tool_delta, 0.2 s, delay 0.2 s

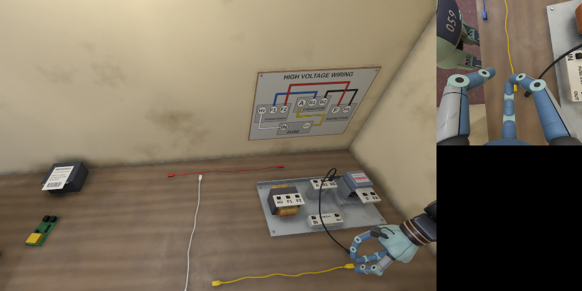R 411 647 194, -52 85 -11, 43 37 82, 19, tips 0 -36 147, 7 4 147, -7 4 147. Base. Head 3 44. Camera 743, 0 70 72, 100 0 0

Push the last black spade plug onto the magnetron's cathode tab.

R499501499500500500499i500500500m501500500 B504453567 E500500
